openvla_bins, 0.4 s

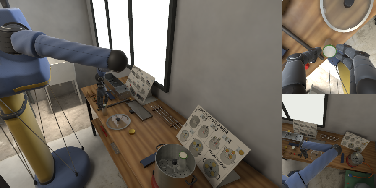R -328 92 1412, 1 86 51, -31 49 -81, 43, tips 0 -34 177, 15 31 179, -15 32 178. Base. Camera 916, -1 -86 -51

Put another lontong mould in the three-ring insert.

128 136 134 128 128 128 38 128 130 128 128 126 128 128 126 128 128 128 128
